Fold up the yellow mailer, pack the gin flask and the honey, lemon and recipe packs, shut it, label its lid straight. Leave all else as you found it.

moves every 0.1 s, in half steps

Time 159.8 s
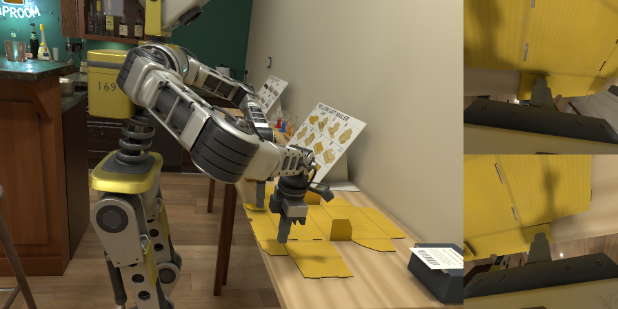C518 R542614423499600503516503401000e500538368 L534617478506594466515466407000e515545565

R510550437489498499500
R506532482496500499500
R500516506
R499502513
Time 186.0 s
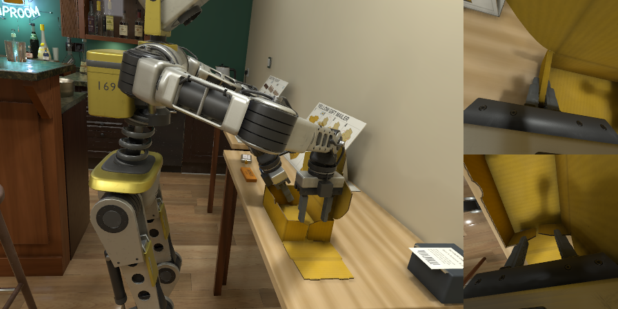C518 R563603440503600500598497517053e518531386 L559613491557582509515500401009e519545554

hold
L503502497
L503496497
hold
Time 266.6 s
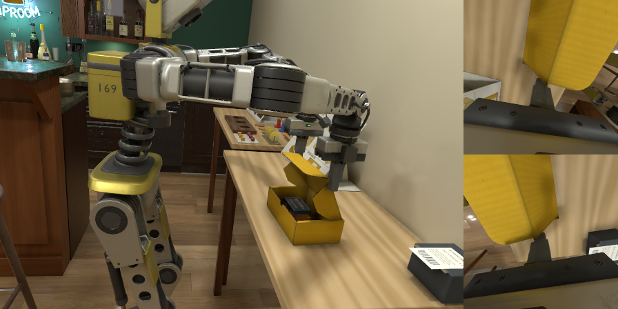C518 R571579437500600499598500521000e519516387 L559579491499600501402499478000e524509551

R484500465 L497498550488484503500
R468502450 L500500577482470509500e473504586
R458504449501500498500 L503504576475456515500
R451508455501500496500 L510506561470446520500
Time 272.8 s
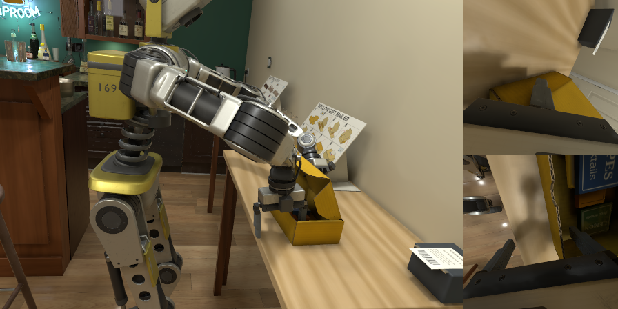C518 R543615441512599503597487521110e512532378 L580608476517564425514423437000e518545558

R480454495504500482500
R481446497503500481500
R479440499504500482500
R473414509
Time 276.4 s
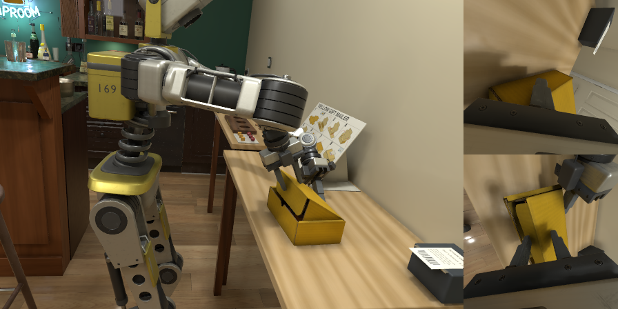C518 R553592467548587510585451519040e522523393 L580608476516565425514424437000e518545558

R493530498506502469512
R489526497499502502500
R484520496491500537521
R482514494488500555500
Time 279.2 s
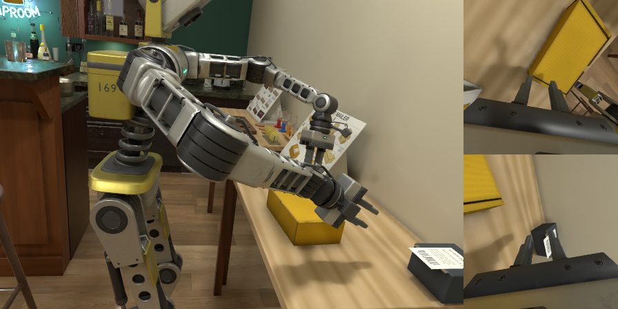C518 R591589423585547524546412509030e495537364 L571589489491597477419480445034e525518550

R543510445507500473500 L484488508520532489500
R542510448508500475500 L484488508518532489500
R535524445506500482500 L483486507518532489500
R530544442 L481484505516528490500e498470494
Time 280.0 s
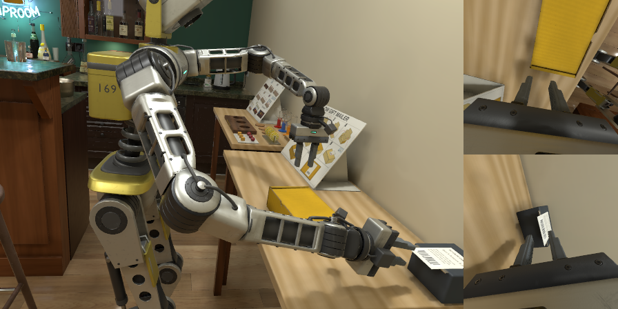C518 R607598403593526528526403503030e488564374 L565584492500600500403500477034e524510548

L499500498
hold
hold
hold
hold
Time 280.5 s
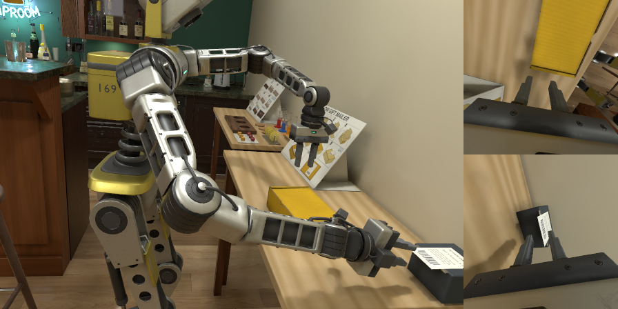C518 R607598403593526527526403503030e488564374 L565584492500600500403500477034e524510548

R501498502
hold
hold
hold
R530502503
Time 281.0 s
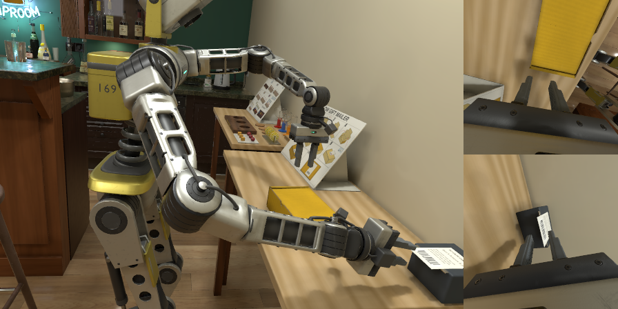C518 R607598403593526527526403503030e489564374 L565584492500600500403500477034e524510548

R555506504
R554508508
R536508505
R518502504498502501500
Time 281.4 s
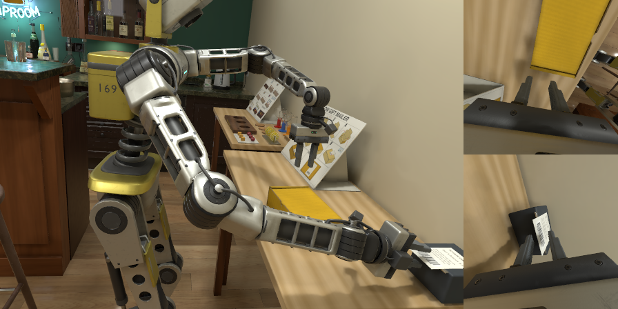C518 R617599404593526528526403503030e497567384 L565584492500600500403500477034e524510548

hold
hold
R499502498500500500470
hold
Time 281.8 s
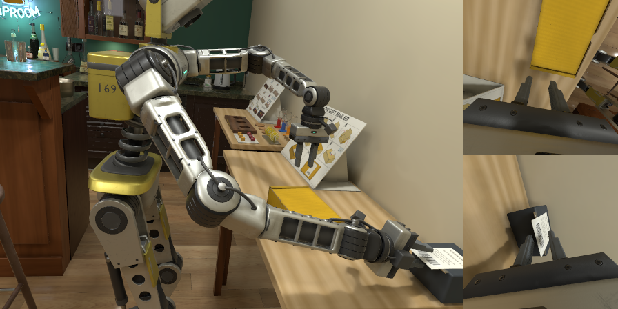C518 R618599404593526527526403504026e497566384 L565584492500600500403500477034e524510548

hold
hold
hold
hold
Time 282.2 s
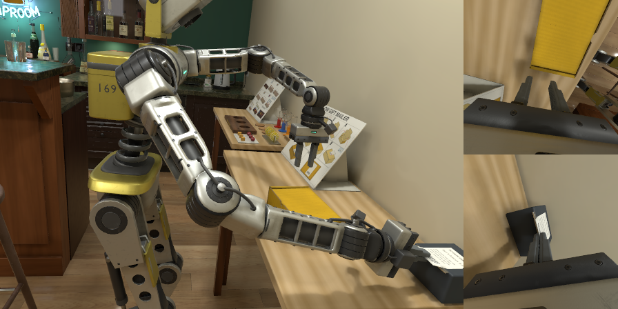C518 R618599404593525527525403504000e497567384 L565584492500600500403500477034e524510548

R501498502501500502500
R501490502
R502478501
R504464501
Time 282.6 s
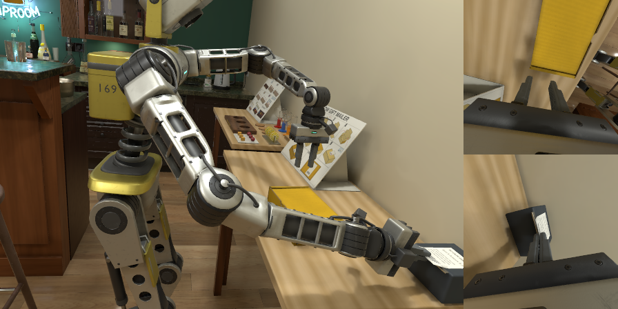C518 R618597404593526526526404503000e498564381 L565584492500600500403500477034e524510548

R504460501
R497460505500498500500
R468456529501494496500
R436460554502490491500e472456449
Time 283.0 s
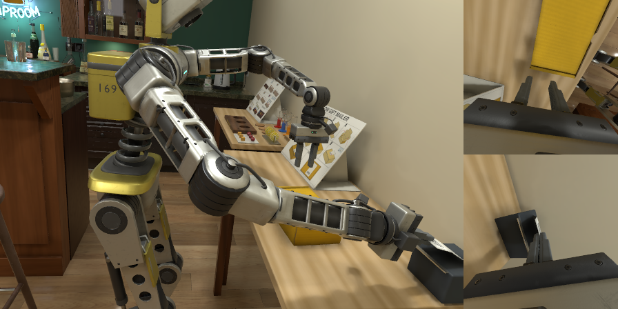C518 R616588407593524528524403504000e498554374 L565584492500600500403500477034e524510548

R418480571503488489500e462476458
R413492579503488489500e464496472
R412504581500492494500e472500480
R412502581e482496486
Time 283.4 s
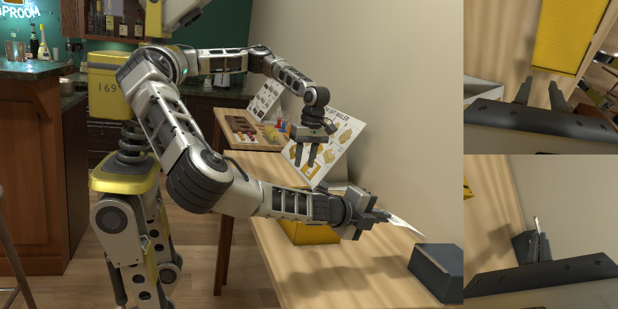C518 R598586423592518535518402504000e491550367 L565584492500600500403500477034e524510548

R412504581e487498491
R413504579e491506498
R413502577e495514503
R413502579e498520509
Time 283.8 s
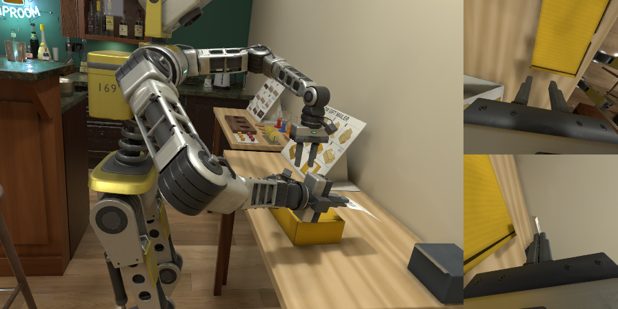C518 R579586440592518535518402504000e489551366 L565584492500600500403500477034e524510548

R413502579
R417502576
R428502565
R443500550
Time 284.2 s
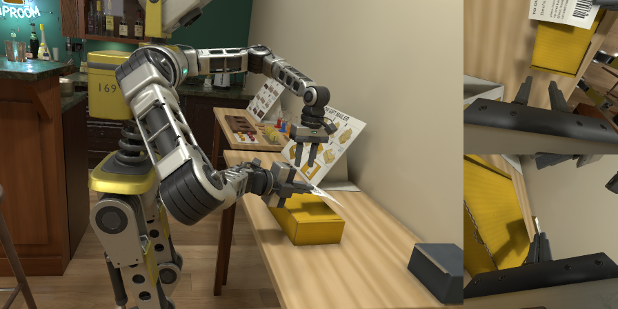C518 R561587456592518535518402504000e489558370 L565584492500600500403500477034e524510548

R460500535
R473502524
R487502514
R497500505
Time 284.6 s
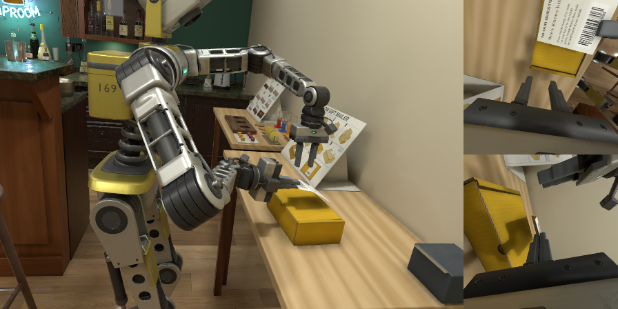C518 R555587461592518535518402504000e489562373 L565584492500600500403500477034e524510548

hold
hold
hold
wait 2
R499502498
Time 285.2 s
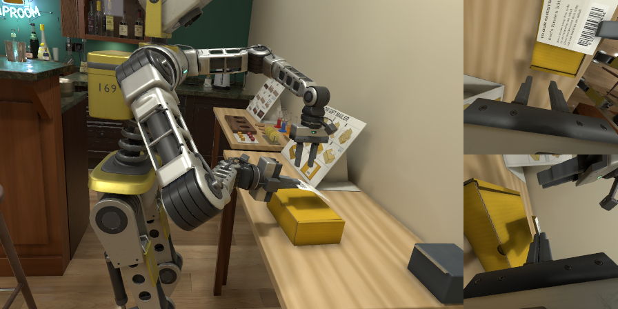C518 R555587461592518535518402504000e489562373 L565584492500600500403500477034e524510548

hold
hold
hold
R496510501502502499500 L503502481
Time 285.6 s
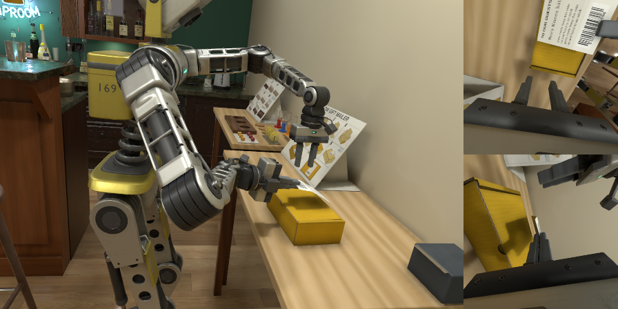C518 R555587461592518535518402504000e489562373 L565584492500600500403500477034e524510548

R492522502 L508504459
R494524500500502500500 L510506437
R498522499e502504506 L514506426
R496520499 L516508419
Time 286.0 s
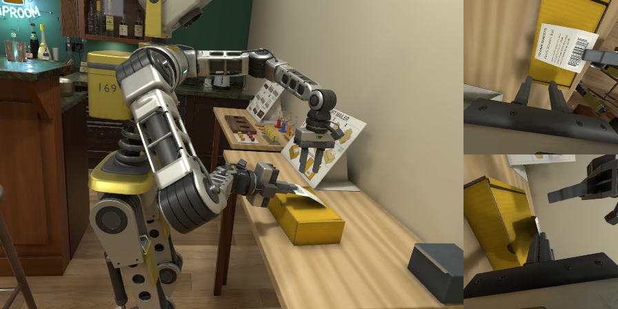C518 R554591461592518534517402503000e488564374 L567585482500600500403500477034e526513536

R493518498 L514514422
R493520498 L512534435
R494522500 L509552454
R496518499 L506556476
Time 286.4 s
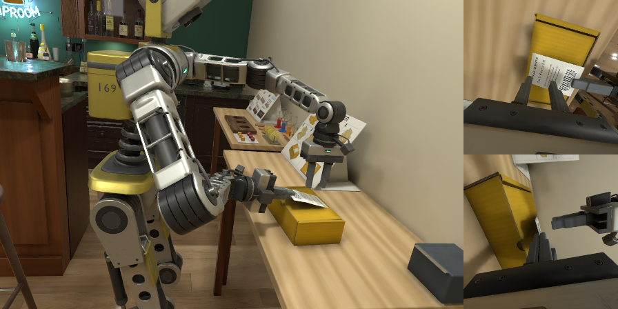C518 R552596461592517534517402503000e487565375 L569592466500600500403500477034e524521519

R496512501 L502548491e496526476
L502540499
R500500500500500500514 L501536502
R502494499 L500522500
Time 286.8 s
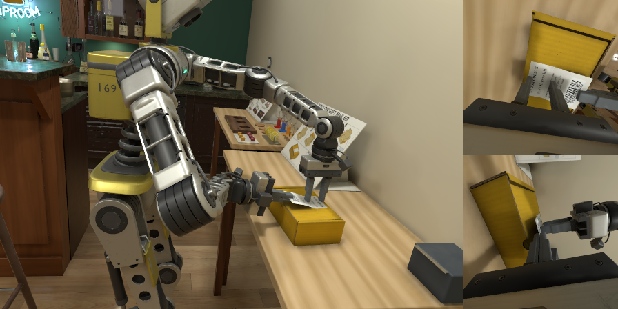C518 R552598461592518534518402503008e487566375 L570601465500600500403500477034e523526516

R499490498 L500510500
R485492491502494499500
R475494484502486499500
R471494470504476501500
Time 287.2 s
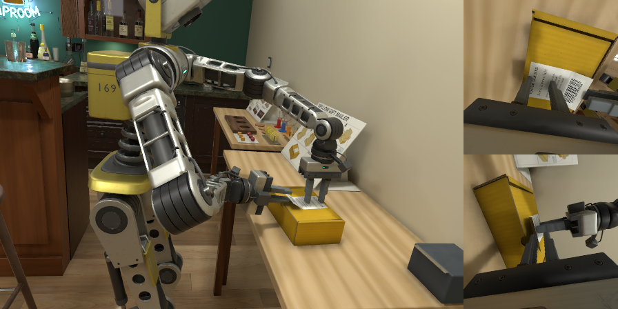C518 R549596459591517539517401504014e485563371 L570602465501600500403501477034e523527516

R476492455507466502500 L499504498
R495482427505468511500 L495490497
R515470409503474518500 L489476497
R519470423502482516500 L478476495
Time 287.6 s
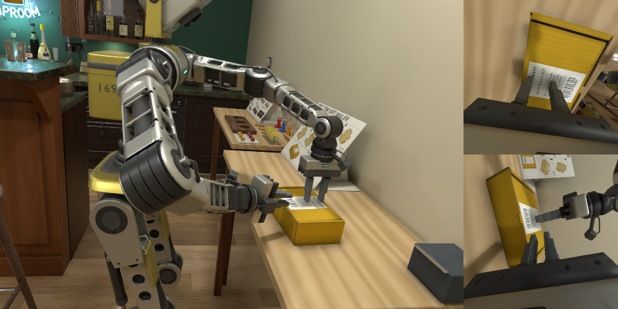C518 R548592445579521558523403504014e475545357 L569599464500600500403500477034e523525517

R514480445501488512500 L467486494
R511484456501490512500 L463496491
R512484458501490510500 L465496493
R512484458501490510500 L464498491e503482510
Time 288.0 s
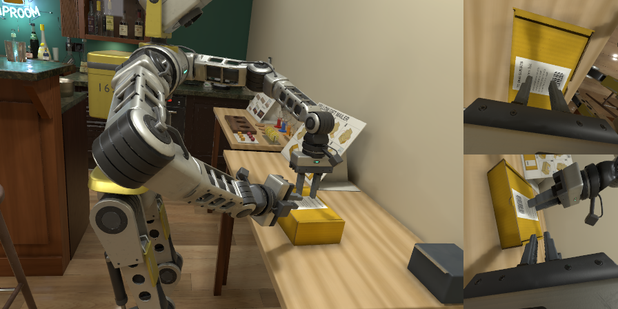C518 R550588434571527564531405506014e470535353 L561597463500600500403500477034e525522521

R511484456501490510500 L469508494
R511484454500492508500 L476518494
R506490469500496506500 L484524496
R501496487501498504500 L493526498
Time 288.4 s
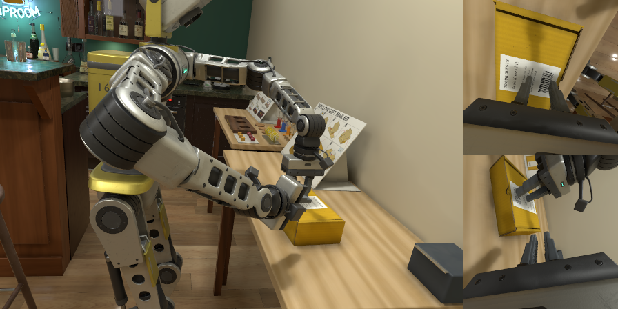C518 R552585425566532568536407508014e467528352 L556600461500600500403500477034e525521522

R499500498 L498518501
L500508500
hold
hold
R501500502500500500540 L499480502
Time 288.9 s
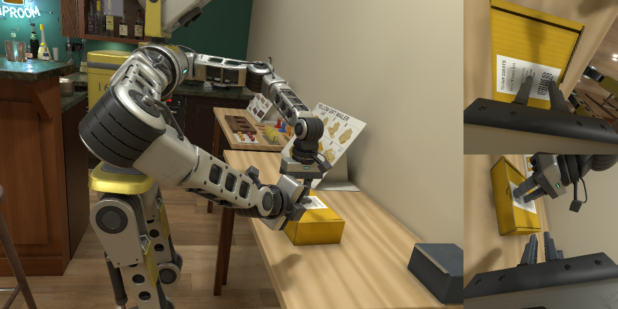C518 R552585425566532568537407508014e467528352 L556602461501600500403501477034e525522521

R501500502500500500540 L498450509499500502540
R500500500500500500529 L492422531499500502540
L481414555500500500539e503432567
L473426579e497432590
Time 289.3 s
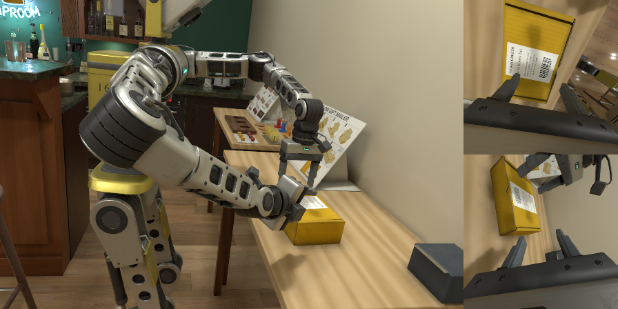C518 R552585425566532568537407508060e467528352 L554588468500600500403500477080e525512531

L468442597e489446606
L466454604e480456611
L467460602e472464605
L471468584e473474584
